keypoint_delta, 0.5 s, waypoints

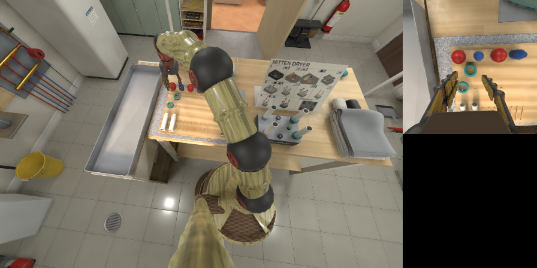R -171 681 611, 0 100 0, 99 0 -12, 63. Base. Camera 796, 0 92 38, 100 0 0

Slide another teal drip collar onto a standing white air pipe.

R501583500 B500500500
